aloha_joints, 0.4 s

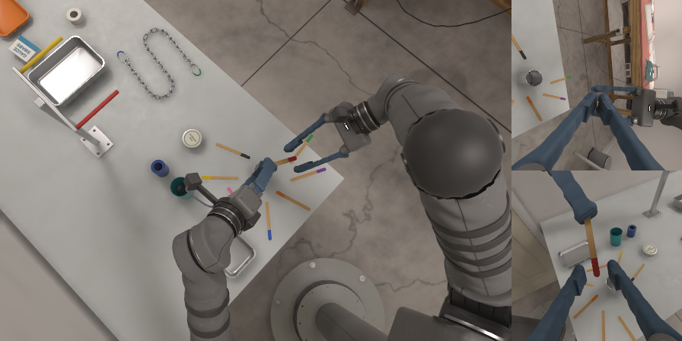R joints 141 8 130 126 53 97 -11, 437 -357 1069, 54 61 -58, 76 -65 3, 36. L joints 65 -11 -45 79 -134 94 13, 484 -295 1127, -11 -82 -57, -44 -47 77, 1. Camera 432 -126 1881, 9 -20 -98, -91 -42 0
[1.126, -0.199, -0.778, 1.375, -2.337, 1.640, 0.232, 0.00, 2.467, 0.139, 2.273, 2.199, 0.933, 1.690, -0.196, 0.29]

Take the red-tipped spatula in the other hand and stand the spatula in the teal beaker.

[1.163, -0.174, -0.787, 1.349, -2.332, 1.658, 0.195, 0.00, 2.411, 0.146, 2.214, 2.146, 0.900, 1.639, -0.167, 0.29]
